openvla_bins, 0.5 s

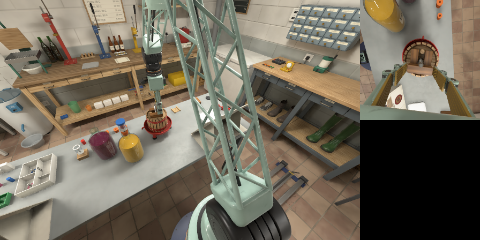R -146 -93 925, 0 72 69, -25 -67 70, 95. Camera 1588, 0 -72 -70

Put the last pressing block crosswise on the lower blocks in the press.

134 112 123 128 127 127 145
